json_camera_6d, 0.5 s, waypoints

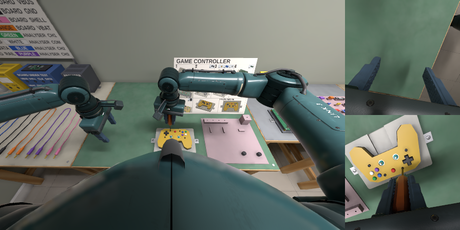R -11 27 512, 0 63 77, -98 -16 12, 19. L -258 63 470, 0 62 79, -1 79 -62, 74. Base. Head 0 52. Camera 535, 0 -62 -78
{"right": {"position": [-0.011, 0.027, 0.512], "rotation": [-0.198, 0.758, -0.621, -0.980, -0.156, 0.122], "gripper": 0.019}, "left": {"position": [-0.258, 0.063, 0.470], "rotation": [1.000, 0.009, -0.007, -0.012, 0.786, -0.619], "gripper": 0.074}, "base": [0.000, 0.000, 0.000], "head": [-0.006, 0.900]}

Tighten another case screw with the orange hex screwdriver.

{"right": {"position": [-0.011, 0.029, 0.514], "rotation": [-0.985, 0.125, -0.120, -0.172, -0.769, 0.616], "gripper": 0.000}, "left": {"position": [-0.258, 0.063, 0.470], "rotation": [1.000, 0.009, -0.007, -0.012, 0.785, -0.619], "gripper": 0.074}, "base": [0.000, 0.000, 0.000], "head": [-0.006, 0.900]}
